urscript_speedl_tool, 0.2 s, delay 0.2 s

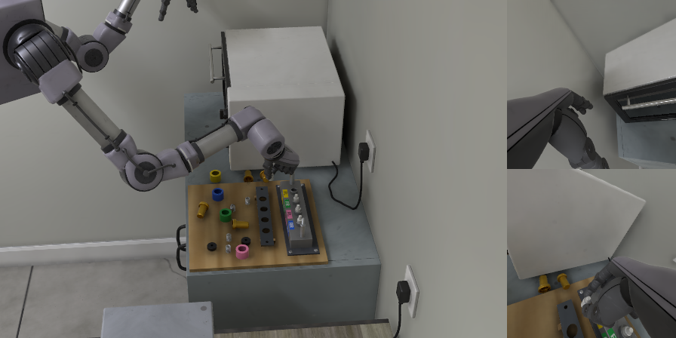R 47 1267 1694, -23 96 13, 70 7 71, 2, tips 15 34 124, 21 58 126, 5 45 62, -12 43 56, -28 40 51. L -241 1026 2212, 0 100 0, -82 0 -57, 96, tips 15 12 123, 26 -105 124, 5 -106 125, -16 -106 122, -40 -102 103. Base. Camera 1354, 0 59 80, 100 0 0

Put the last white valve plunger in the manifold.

speedl(in_tool([-0.087, 0.037, 0.025, 0.00, 0.00, 0.00]), a=5) # right
rq_move(254) # right
set_thumb([0.000, 0.000, 0.000]) # right
set_index([0.000, 0.000, 0.000]) # right
set_middle([0.000, 0.000, 0.000]) # right
set_ring([0.000, 0.000, 0.000]) # right
set_little([0.000, 0.000, 0.000]) # right
speedl(in_tool([0.000, 0.000, 0.000, 0.00, 0.00, 0.00]), a=5) # left
rq_move(0) # left
set_thumb([0.000, 0.000, 0.000]) # left
set_index([0.000, 0.000, 0.000]) # left
set_middle([0.000, 0.000, 0.000]) # left
set_ring([0.000, 0.000, 0.000]) # left
set_little([0.000, 0.000, 0.000]) # left
set_base([0.000, 0.000, 0.00])
